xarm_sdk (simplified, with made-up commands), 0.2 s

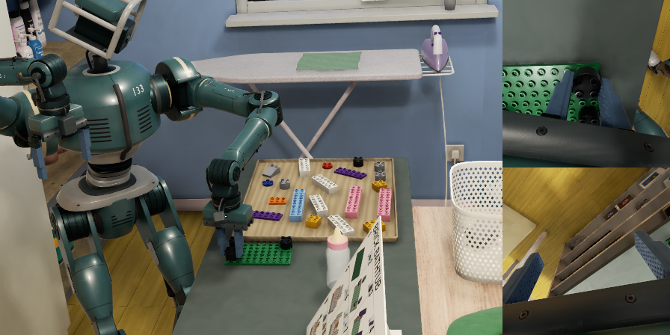R 433 -250 325, 1 0 -100, -35 94 -1, 110. L 532 85 33, 0 0 -100, -80 -60 0, 30. Base. Camera 1961 -648 945, -80 45 -40, 52 85 -7
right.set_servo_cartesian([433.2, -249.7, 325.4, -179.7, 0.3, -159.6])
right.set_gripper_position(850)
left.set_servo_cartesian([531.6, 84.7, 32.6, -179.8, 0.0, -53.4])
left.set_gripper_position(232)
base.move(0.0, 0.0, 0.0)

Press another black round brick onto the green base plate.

right.set_servo_cartesian([433.2, -249.7, 325.5, -179.7, 0.3, -159.6])
left.set_servo_cartesian([530.8, 85.4, 24.6, -179.8, 0.0, -53.7])
left.set_gripper_position(140)
